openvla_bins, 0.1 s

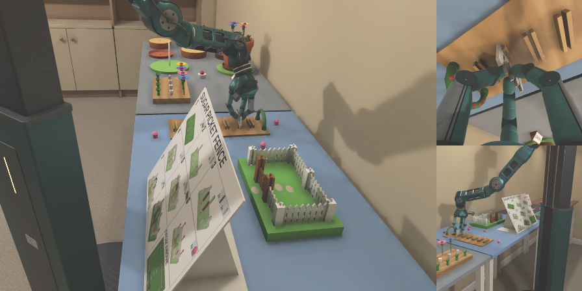R 76 -110 1185, -8 77 64, -64 -53 56, 8, tips 0 -13 153, 11 6 154, -11 6 153. Base. Camera 559, 5 -86 -51

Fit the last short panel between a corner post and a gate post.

128 124 125 128 128 128 0 128 131 126 124 126 125 132 126 125 128 128 128
